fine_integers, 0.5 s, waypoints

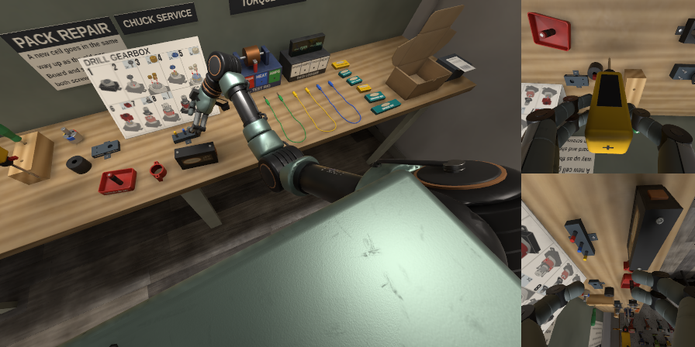R 658 -30 155, 20 59 -78, -97 22 -8, 56, tips 0 -37 135, 12 36 136, -12 36 136. L 694 477 280, 37 -3 -93, 9 100 0, 36, tips 0 27 145, 12 -26 146, -12 -25 145. Base. Camera 116 -28 651, 44 -22 -87, -45 -89 0
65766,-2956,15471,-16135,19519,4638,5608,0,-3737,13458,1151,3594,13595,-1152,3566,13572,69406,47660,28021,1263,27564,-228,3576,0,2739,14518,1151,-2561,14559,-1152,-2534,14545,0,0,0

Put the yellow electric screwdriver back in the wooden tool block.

65645,-2894,15531,-16137,19517,4642,5627,0,-3834,13511,1151,3589,13553,-1151,3530,13514,69297,47721,28161,1263,27551,-230,2091,0,142,13543,1151,-366,13780,-1152,-512,13842,11282,5390,157
